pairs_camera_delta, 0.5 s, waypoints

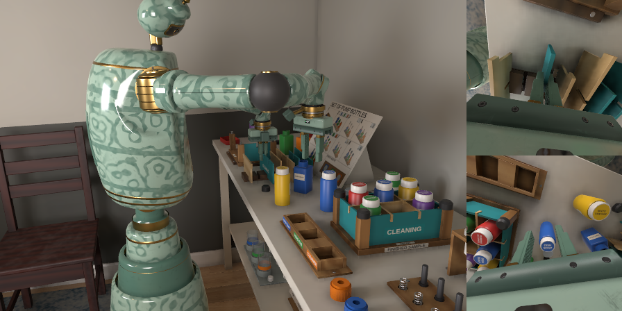R 234 1 1200, 4 96 27, -64 -18 74, 40. L 122 8 1650, 4 96 27, 98 -8 16, 5. Base. Camera 1325, -4 -96 -27

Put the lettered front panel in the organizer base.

R: position x=+0 y=+0 z=+0 | L: position x=-4 y=-56 z=-10 rotation rx=+0.0 ry=+0.0 rz=-0.1 grip=-5 | base forward=+0 left=+0 turn_left=+0.0
